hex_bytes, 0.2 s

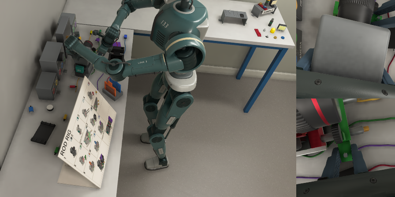R -178 1174 1268, -38 92 9, 22 0 97, 22. L -263 1124 1184, 10 89 45, 97 0 -22, 82. Base. Camera 1226, 8 77 63, 100 -10 0

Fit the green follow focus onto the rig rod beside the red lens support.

80674E802800800800FFF8008008008008008005DA800800800
